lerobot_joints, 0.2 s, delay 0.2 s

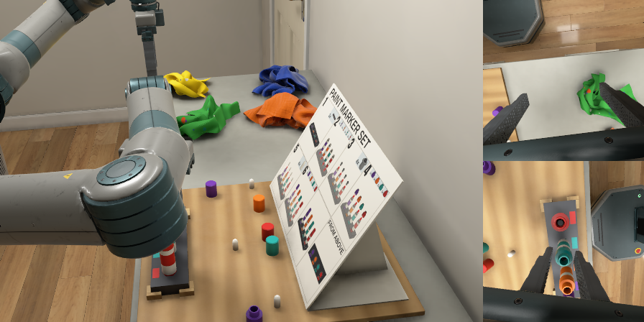R joints 104 32 -92 125 -77 87 -161, 458 -102 122, 0 0 -100, -96 29 0, 39. L joints 116 69 -87 117 -68 109 -127, 456 396 243, 0 0 -100, 0 100 0, 128. Torso joints 583. Camera 496 -974 746, 12 86 -50, 99 -16 -4
{"right_j1.pos": 104.2, "right_j2.pos": 32.4, "right_j3.pos": -92.3, "right_j4.pos": 125.5, "right_j5.pos": -77.3, "right_j6.pos": 87.3, "right_j7.pos": -160.8, "right_grip.pos": 31, "left_j1.pos": 115.8, "left_j2.pos": 68.5, "left_j3.pos": -86.9, "left_j4.pos": 117.2, "left_j5.pos": -68.4, "left_j6.pos": 109.3, "left_j7.pos": -127.3, "left_grip.pos": 100, "t1.pos": 583.0}

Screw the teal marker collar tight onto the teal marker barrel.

{"right_j1.pos": 104.3, "right_j2.pos": 32.2, "right_j3.pos": -92.3, "right_j4.pos": 125.7, "right_j5.pos": -77.4, "right_j6.pos": 87.6, "right_j7.pos": -161.6, "right_grip.pos": 4, "left_j1.pos": 115.8, "left_j2.pos": 68.5, "left_j3.pos": -86.9, "left_j4.pos": 117.2, "left_j5.pos": -68.4, "left_j6.pos": 109.3, "left_j7.pos": -127.3, "left_grip.pos": 100, "t1.pos": 583.0}
